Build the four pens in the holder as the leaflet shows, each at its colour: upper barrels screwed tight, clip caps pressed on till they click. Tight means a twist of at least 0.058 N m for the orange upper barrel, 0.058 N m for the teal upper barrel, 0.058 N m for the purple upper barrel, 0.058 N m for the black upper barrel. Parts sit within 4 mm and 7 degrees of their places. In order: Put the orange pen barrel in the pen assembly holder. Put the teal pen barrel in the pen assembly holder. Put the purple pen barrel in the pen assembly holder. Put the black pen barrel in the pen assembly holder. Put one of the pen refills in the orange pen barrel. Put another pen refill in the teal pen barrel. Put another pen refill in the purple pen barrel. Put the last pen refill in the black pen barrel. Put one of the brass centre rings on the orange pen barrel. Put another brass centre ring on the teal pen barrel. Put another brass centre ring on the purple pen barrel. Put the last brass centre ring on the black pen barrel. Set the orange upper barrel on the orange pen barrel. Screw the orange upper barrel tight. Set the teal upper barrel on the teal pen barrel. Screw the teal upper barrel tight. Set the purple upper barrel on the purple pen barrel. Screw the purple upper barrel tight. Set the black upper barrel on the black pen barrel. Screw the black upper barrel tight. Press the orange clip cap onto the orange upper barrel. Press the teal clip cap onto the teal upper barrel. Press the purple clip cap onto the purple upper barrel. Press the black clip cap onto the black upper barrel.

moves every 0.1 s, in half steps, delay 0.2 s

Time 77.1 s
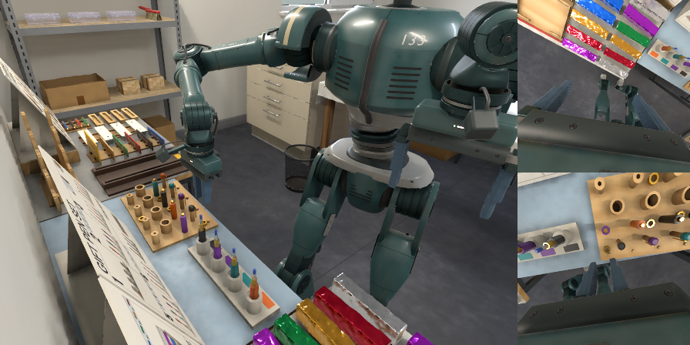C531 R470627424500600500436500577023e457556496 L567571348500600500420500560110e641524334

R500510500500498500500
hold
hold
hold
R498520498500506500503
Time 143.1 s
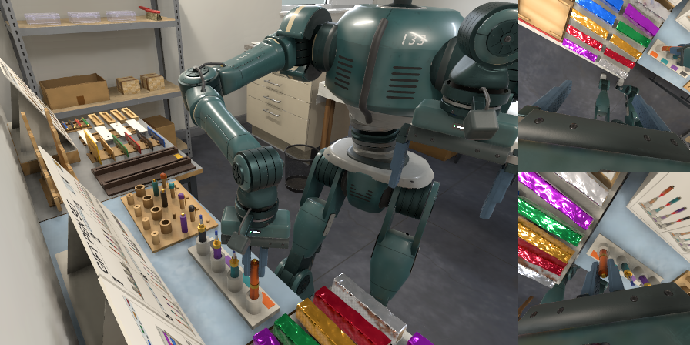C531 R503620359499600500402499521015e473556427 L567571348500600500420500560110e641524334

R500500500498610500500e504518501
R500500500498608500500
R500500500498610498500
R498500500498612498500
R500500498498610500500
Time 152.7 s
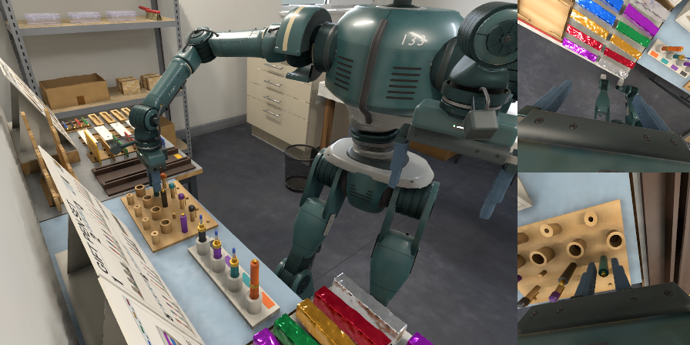C531 R429639458500600500443500582028e462547514 L567571348500600500420500560110e641524334

hold
R500500500
hold
hold
hold
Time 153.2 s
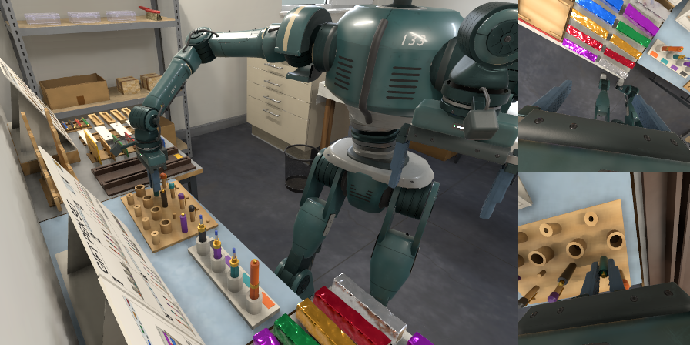C531 R429639457500600500442500581015e462547514 L567571348500600500420500560110e641524334

R500478500
R503454496
R511428484
R524418467
R539426448
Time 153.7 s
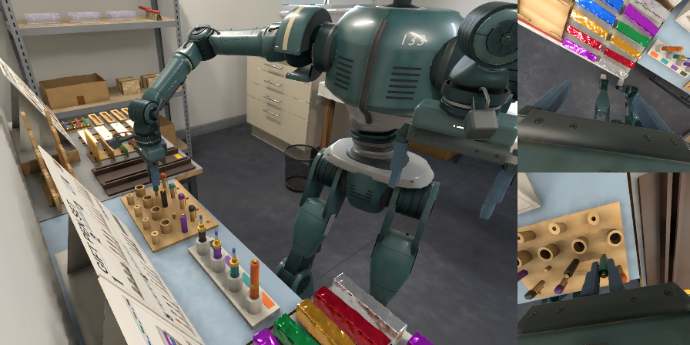C531 R431630456500600500442500581015e463545516 L567571348500600500420500560110e641524334

R552442430
R558460420500498498500
R558472416e476516451
R561478415
R563482413500498500500
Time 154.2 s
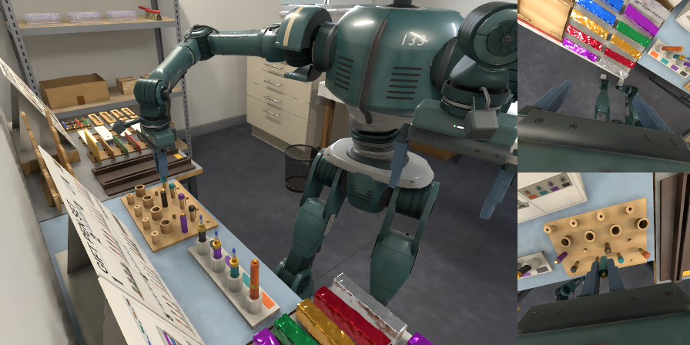C531 R444616438500600500441500581015e460546509 L567571348500600500420500560110e641524334

R563486415
R561484415
R563484413
R565484413498498500500
R563484413
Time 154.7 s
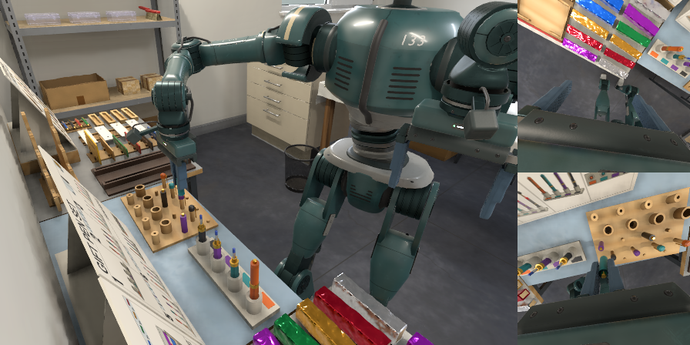C531 R462611414500600500441499581015e454553488 L567570348500600500420500560110e641524334

R563484413500498500500
R563486413
R561486415
R561488415498498500500
R560492419
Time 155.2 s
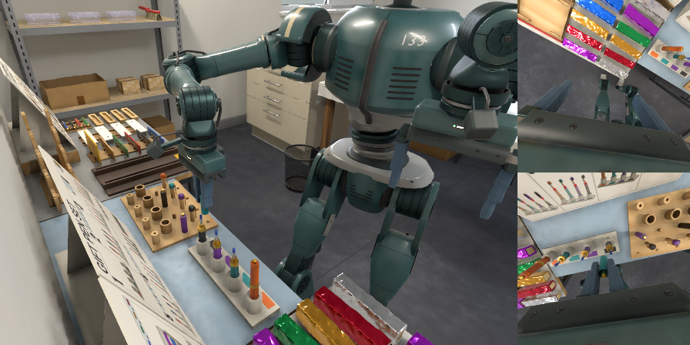C531 R479607391500600501440499580015e456557461 L567571348500600500420500560110e641524334

R552500430
R542506442
R527512460
R516516478
R508514491
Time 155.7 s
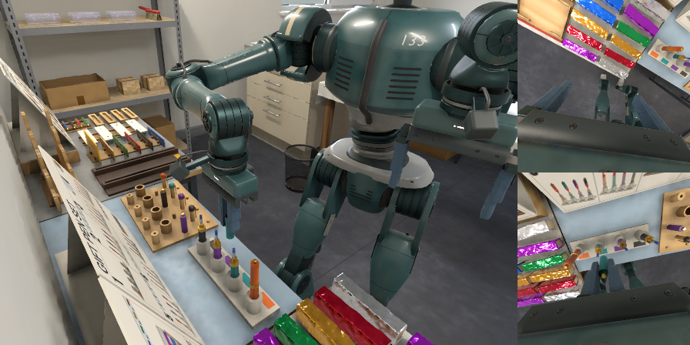C531 R492607373500600500439500579015e463558442 L567571348500600500420500560110e641524334

R502510498
hold
hold
hold
hold
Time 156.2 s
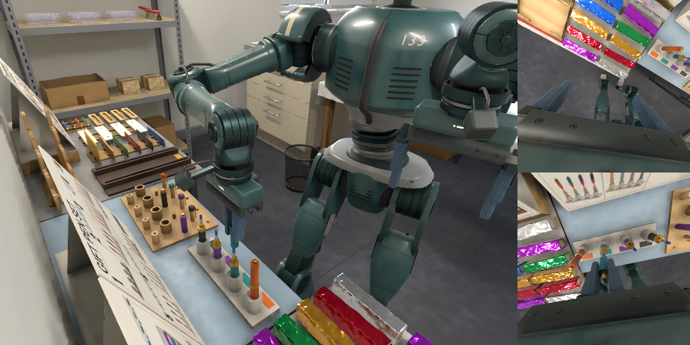C531 R493610372500600499439500579015e464559441 L567571348500600500420500560110e641524334

hold
R498514500
R498528498
R498534500
R500532500
R500520500
hold
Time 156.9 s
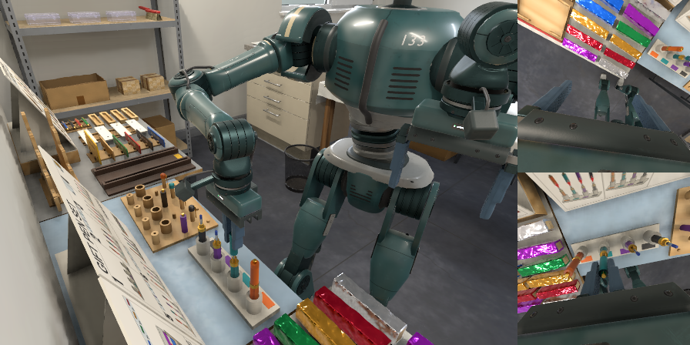C531 R493616372500600500439500579015e465562442 L567571348500600500420500560110e641524334

hold
hold
R502512502
R502522502
R502516502
R500504500
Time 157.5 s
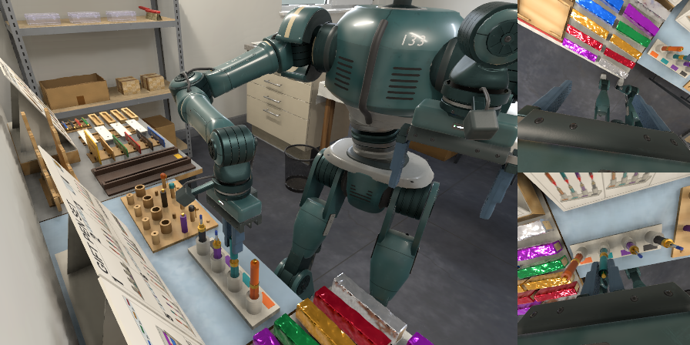C531 R493619373500600500439500579015e465563442 L567571348500600500420500560110e641525334

hold
hold
R500504500
R500504498500508500500
R500504498500546500500
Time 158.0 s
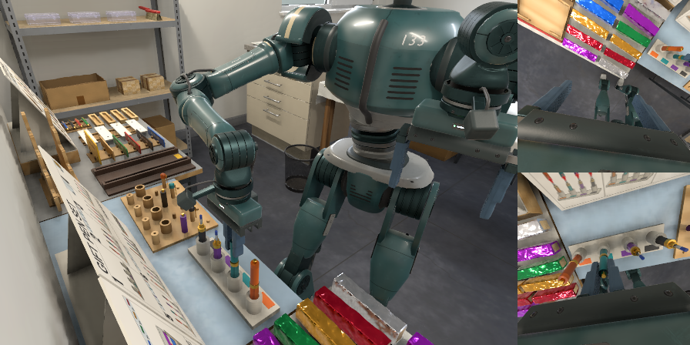C531 R493620372500600499439500579015e465563442 L567571348500600500420500560110e641524334

R500504500500588500500
R500504500500608500500
R500504500498612500500
R500504500498612500500
R498504500498612498500
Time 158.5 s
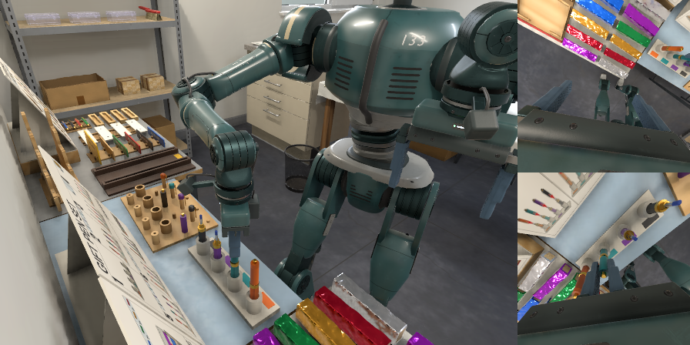C531 R493620372499600500509500600015e466566442 L567571348500600500420500560110e641525334

R498504500500614498500
R500504500500612500500
R500504500500612500500
R500504500498612500500
R500504500498614500500
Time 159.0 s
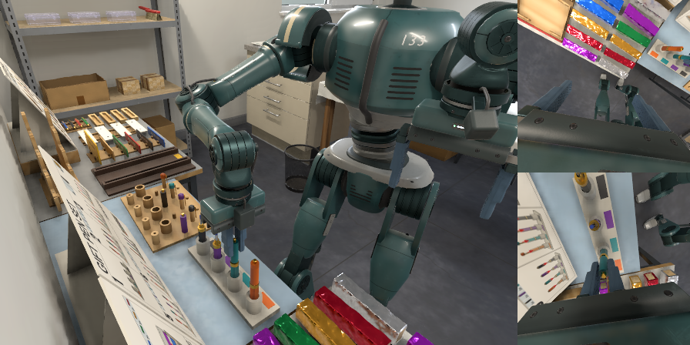C531 R493620372500600500591500542015e468571442 L567571348500600500420500560110e641524334

R500504500500612500500
R500504498500612500500
R500504500500614500500e518530501
R498504500498612500500
R498504500498612500500e508512501
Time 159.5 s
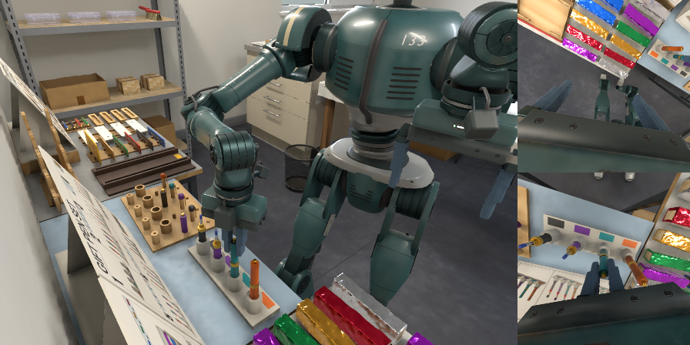C531 R493620372500600500581500442015e471577443 L567570348500600500420500560110e641524334

R498504500500612500500
R498504500500612500500e500498500
R500504500500612500500
R498504500500612500500e498498500
R498502500500614500500
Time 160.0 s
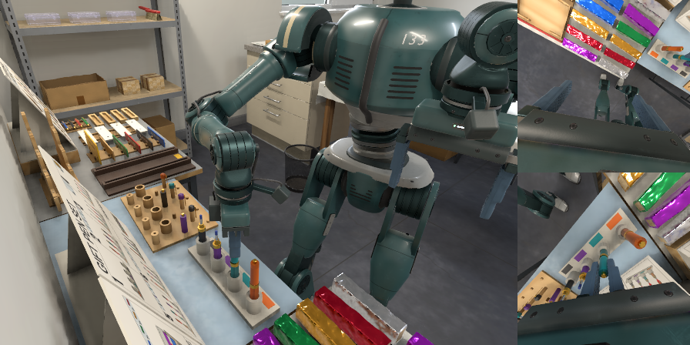C531 R493620372500600500491500400015e473579443 L567570348500600500420500560110e641524334

R498502500500606500515
R500504500500564500505
R500502500500514500500
R500498500500458500500
R500498500500412500500
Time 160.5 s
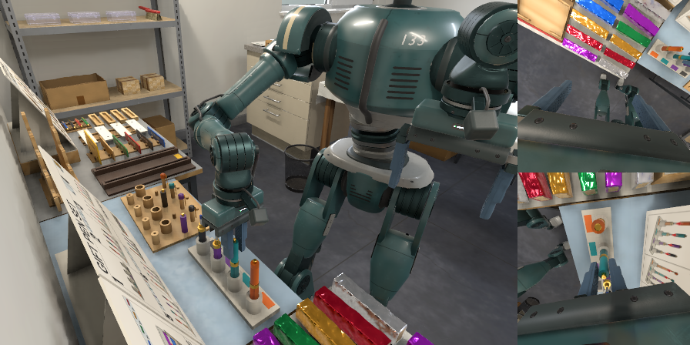C531 R493620372500600500429500429020e474581443 L567571348500600500420500560110e641524334

R500500500500392500500
R500500500500388502500
R500500500500390502500
R500500500500390500500
R498500500500390500500
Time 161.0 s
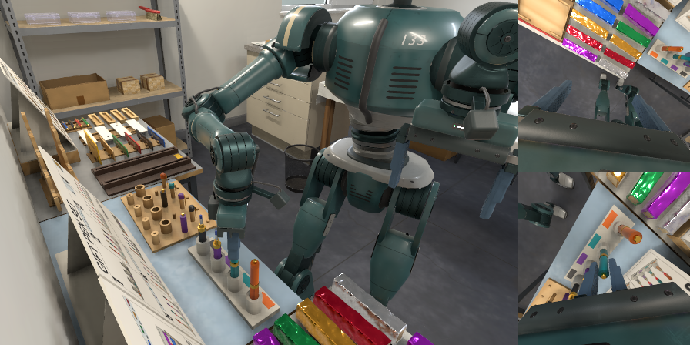C531 R493620372499600500516500401020e470575443 L567570348500600500420500560110e641524334

R498500500500390500500
R500498500502388500500
R500500500502390500500
R500500500500390500500
R500500500500390500500
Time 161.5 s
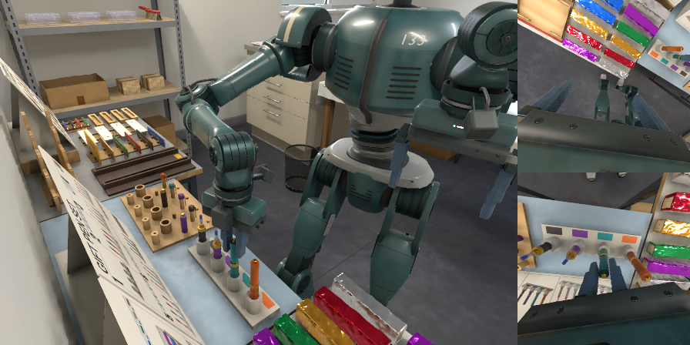C531 R493620372499600500594501465020e467569442 L567571348500600500420500560110e641524334

R500500500500390500500
R500500500500390500500
R500500500500390502500
R500498500500390500500
R500500500502388500500
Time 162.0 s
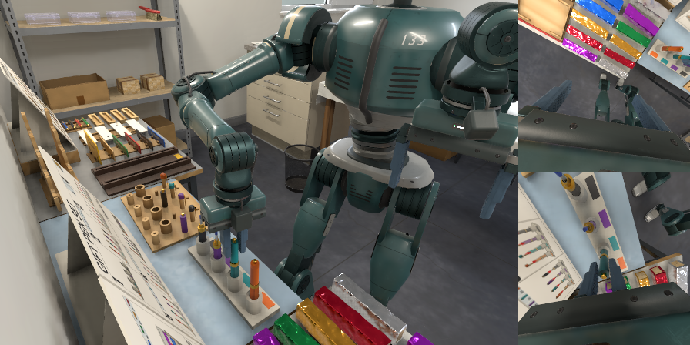C531 R493620372499600499578501563020e465564442 L567571348500600500420500560110e641524334

R500500500502390500500
R500500500500390500500
R500500500500390500500
R500500500500388500500
R500500500500388500500
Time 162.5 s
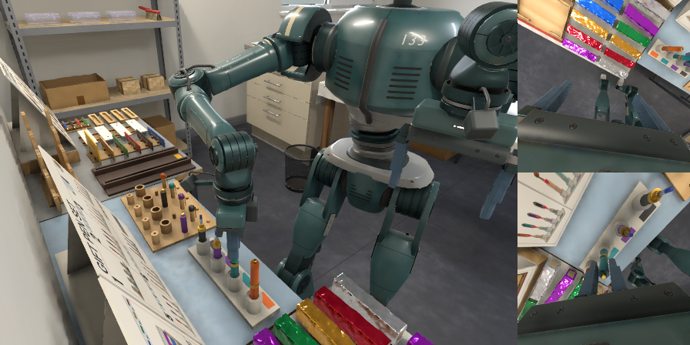C531 R493620372500600500484500599020e464560441 L567571348500600500420500560110e641524334

R500498500502390502500
R500500500502390502500
R500500498500388500500
R500500500500396500500
R500500500500438500500
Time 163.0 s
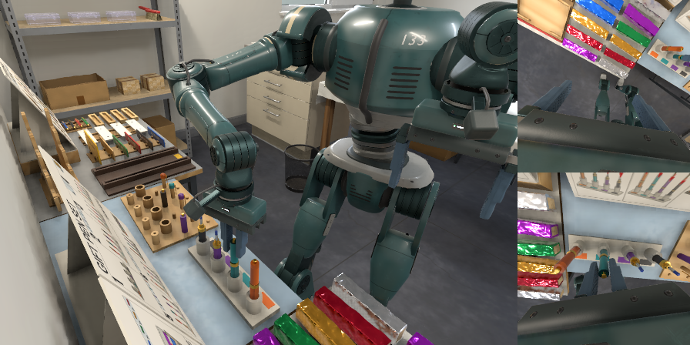C531 R493620372499600499406500535020e464556440 L567571348500600500420500560110e641524334

R500500500502478500500
hold
R500500500500500500488
hold
hold
